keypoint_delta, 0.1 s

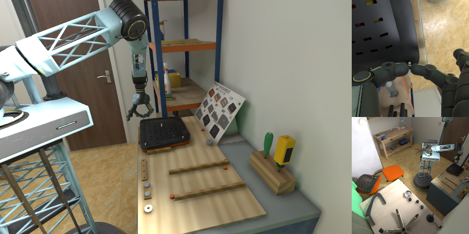R -257 508 1108, -4 100 0, -100 -4 8, 3, tips 0 -15 158, 30 95 176, 0 10 160, -30 95 176. Base. Camera 588, -2 43 90, 100 5 0

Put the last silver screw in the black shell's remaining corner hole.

R502501498495501503504501503t500506497i500500500m500491495r500500500 B500500500
